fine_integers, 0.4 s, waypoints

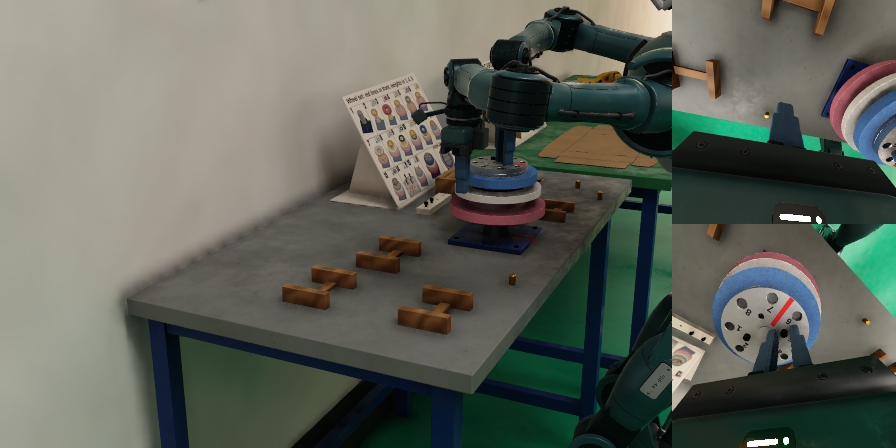R 376 52 186, 1 1 -100, -76 64 0, 18. L 394 245 172, 0 1 -100, 1 -100 -1, 0. Base. Camera -166 1730 620, 47 -83 -31, -88 -48 -3
37564,5245,18594,-13191,28393,25,1751,39378,24498,17205,-31360,-103,64,0,0,0,0

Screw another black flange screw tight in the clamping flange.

37533,5239,18363,-13151,28408,16,0,39376,24513,17208,-31362,32,66,113,-6,-27,-3
